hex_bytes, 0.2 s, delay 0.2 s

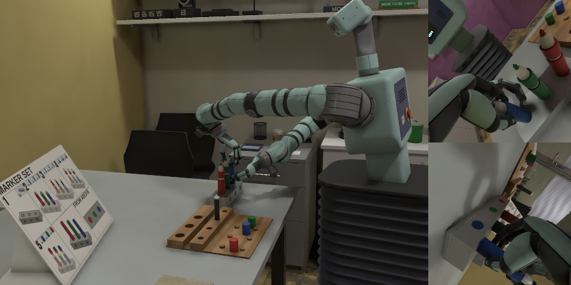R 55 544 1674, -91 34 25, -26 0 -96, 20, tips 13 22 105, 19 54 105, 6 55 104. L 48 495 1678, 0 100 0, -89 0 46, 20, tips 13 -20 105, 20 -53 106, 5 -53 105. Base. Camera 610, -1 24 97, 100 3 0

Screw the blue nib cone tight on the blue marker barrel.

800800800800800800EF28008008008008008008008008008147FE8127FD80441CA8080282B8008027C08008007B8802800800800
